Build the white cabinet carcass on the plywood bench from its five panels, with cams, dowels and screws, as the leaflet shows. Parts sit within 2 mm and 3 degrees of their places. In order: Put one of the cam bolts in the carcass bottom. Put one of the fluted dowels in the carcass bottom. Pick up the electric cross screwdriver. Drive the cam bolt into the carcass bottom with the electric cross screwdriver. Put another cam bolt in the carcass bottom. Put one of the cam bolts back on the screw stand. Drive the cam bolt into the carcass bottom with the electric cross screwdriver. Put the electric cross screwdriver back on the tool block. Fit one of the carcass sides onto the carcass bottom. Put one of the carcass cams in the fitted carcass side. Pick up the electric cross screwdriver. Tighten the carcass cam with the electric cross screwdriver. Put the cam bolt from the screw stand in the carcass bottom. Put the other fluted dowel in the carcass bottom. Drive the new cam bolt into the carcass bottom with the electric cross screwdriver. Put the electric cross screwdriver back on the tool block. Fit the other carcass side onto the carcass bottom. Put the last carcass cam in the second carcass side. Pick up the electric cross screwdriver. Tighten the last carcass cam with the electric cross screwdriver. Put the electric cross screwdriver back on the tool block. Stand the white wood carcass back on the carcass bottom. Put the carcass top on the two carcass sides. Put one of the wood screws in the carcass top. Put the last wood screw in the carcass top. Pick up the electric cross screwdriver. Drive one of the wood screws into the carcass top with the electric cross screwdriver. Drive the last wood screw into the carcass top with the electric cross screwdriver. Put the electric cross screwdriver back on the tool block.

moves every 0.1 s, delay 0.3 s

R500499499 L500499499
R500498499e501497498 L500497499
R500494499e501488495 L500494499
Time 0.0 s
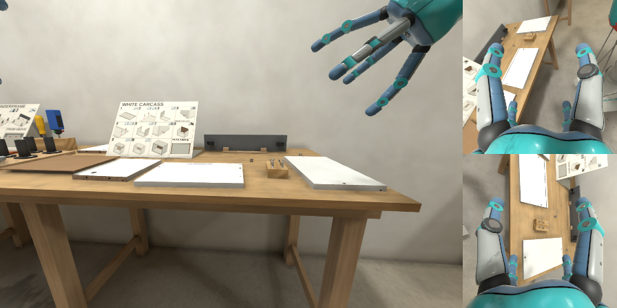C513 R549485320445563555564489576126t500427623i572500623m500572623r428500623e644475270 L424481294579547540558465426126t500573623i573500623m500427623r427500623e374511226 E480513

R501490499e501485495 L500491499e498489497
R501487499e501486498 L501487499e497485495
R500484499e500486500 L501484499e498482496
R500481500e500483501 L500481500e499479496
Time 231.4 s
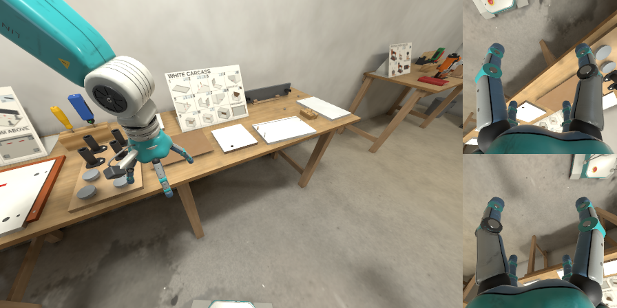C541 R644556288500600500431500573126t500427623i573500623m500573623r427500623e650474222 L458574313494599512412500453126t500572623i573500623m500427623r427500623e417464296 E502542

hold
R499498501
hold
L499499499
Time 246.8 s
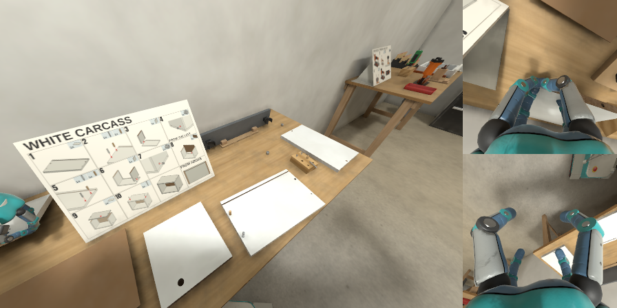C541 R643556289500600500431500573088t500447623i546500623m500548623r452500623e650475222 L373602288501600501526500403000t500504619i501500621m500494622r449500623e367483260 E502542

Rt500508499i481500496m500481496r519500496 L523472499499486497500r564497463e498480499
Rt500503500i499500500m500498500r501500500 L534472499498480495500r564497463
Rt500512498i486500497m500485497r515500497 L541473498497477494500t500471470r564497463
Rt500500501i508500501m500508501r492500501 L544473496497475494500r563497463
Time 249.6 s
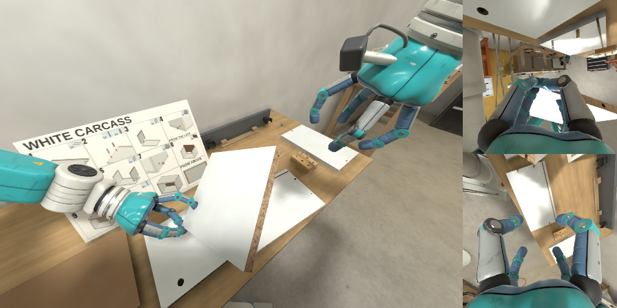C541 R543536302481596521556493582070t500458623i542500623m500542623r458500623e619509264 L478586283587547488478561576000t500504618i502500621m500494622r449500623e384507268 E502542

R457508506500514506500e466506512 L521503499477491495500r563497463
R468515505500510505500 L512501499487495497500r563497463
R481517504500505503500 Li460500440r563497463
R492513502500502501500 L501498499r563497463
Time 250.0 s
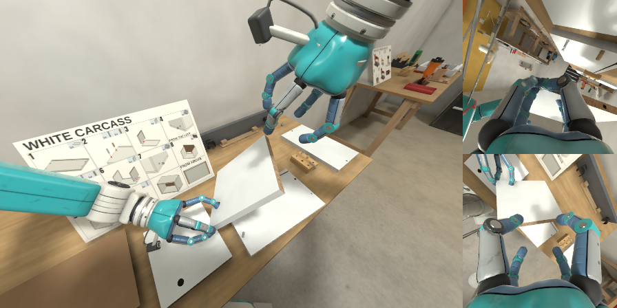C541 R521534305477594525577502564070t500458623i542500623m500542623r458500623e600511275 L492589283594531488474592529000t500504618i502500621m500494622r449500623e396518268 E502542

L500498499503500499500r563497463
Lr563497463
Lr563497463
Lr563497463
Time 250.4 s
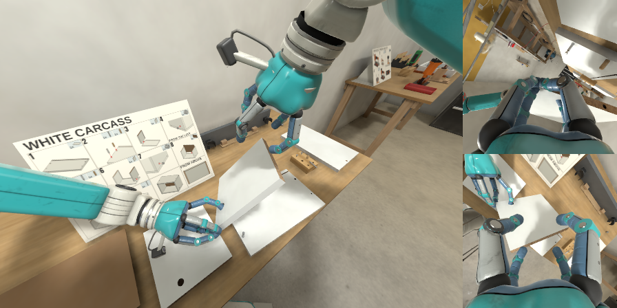C541 R514540307476594526581504558070t500458623i542500623m500542623r458500623e592515276 L494589283595528488474595520000t500504618i502500621m500494622r449500623e399520268 E502542

R500499499 Lr563497463
Rt500504500i496500500m500496500r504500500 Lr563497463
R503502502500499503500t500505500i495500500m500495500r505500500 Lr563497463
R507506505499499507500t500505500i495500500 Lr563497463
R513511508498499512500t500505500i495500500m500495500r505500500 Lr563497463
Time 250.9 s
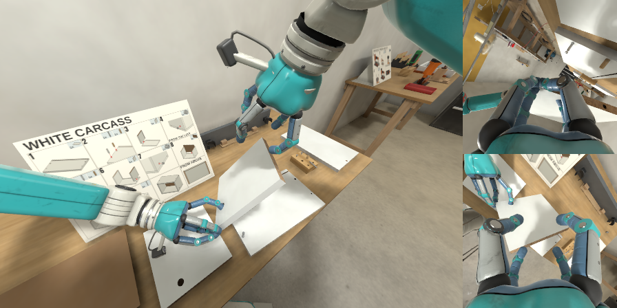C541 R514540307476593526581504558070t500458623i542500623m500542623r458500623e592515275 L494589283595528488474594521000t500504618i502500621m500494622r449500623e399520268 E502542

R515514511498498515500t500505500i495500500m500495500r505500500 Lr563497463
R512516511499498513500t500501500i499500500m500498500r502500500 Lr563497463
R505518510500499510500t500509497i487500497m500488497r512500497 Lr563497463
R496520507t500501500i498500500m500498500r502500500 Lr563497463
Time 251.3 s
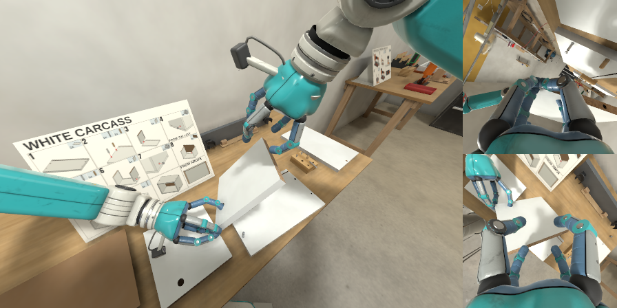C541 R516543310466591524579514559060t500464623i537500623m500537623r463500623e598518271 L494589283595528488474594521000t500504618i502500621m500494622r449500623e399520268 E502542

R490521505500500502500t500508498i489500497m500490498r510500498 Lr563497463
R487521505t500497501i504500501m500504501r497500501 Lr563497463
R488522505r496500501 Lr563497463
R490517503 L500498499502500498500r563497463
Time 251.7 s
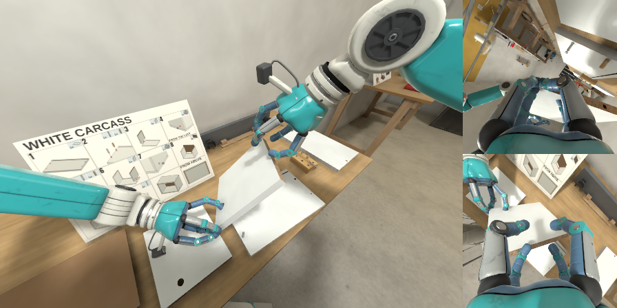C541 R518552314453585522575526561046t500470622i529500622m500529622r471500622e602523264 L494589283595528488474594521000t500504618i502500621m500494622r449500623e398520268 E502542

R493511502r495500502 Lr563497463
R496505500r497500501 Lr563497463
Lr563497463
R500499499r498500500 Lr563497463
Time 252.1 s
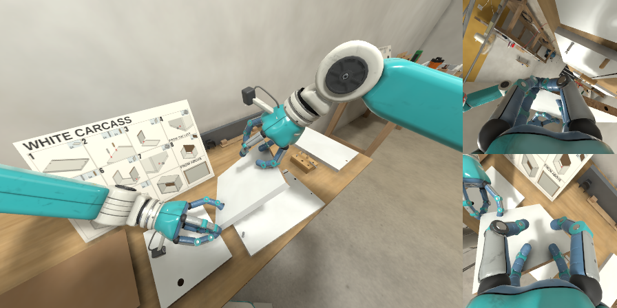C541 R513561317452585522575527561051t500468623i531500623m500532623r469500623e597526263 L494589283595528488475594521000t500504618i502500621m500494622r449500623e399521267 E502542

Lr563497463
Rt500504500i496500500m500497500r504500500 Lr563497463
Rt500505500m500496500r505500499 Lr563497463
Ri496500500r506500499 Lr563497463
Rt500505500i496500500m500496500r506500499 Lr563497463
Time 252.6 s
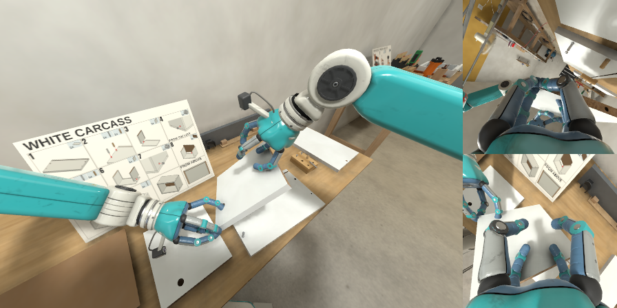C541 R512563317452585522575527561052t500468623i532500623m500533623r466500624e596526263 L494589283595528488475595521000t500504618i502500621m500494622r449500623e399521267 E502542

Rt500504500i496500500m500496500r504500500 Lr563497463
Rt500504500i496500500r504500500 Lr563497463
Rt500504500i496500500m500496500r504500500 Lr563497463
Rt500504500i496500500m500496500r504500500 Lr563497463
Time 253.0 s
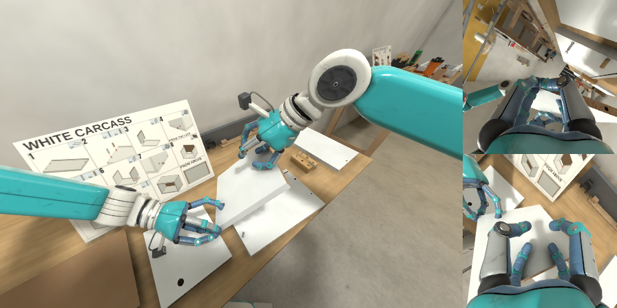C541 R512563317452585522575527561041t500474623i528500623m500528623r473500623e596526263 L494589283595528488475595521000t500504618i502500621m500494622r449500623e399521267 E502542

Rt500504500i496500500r504500500 Lr563497463
Rt500504500i496500500m500496500r504500500 Lr563497463
Rt500504500i496500500m500496500r504500500 Lr563497463
Rt500504500i496500500r504500500 Lr563497463
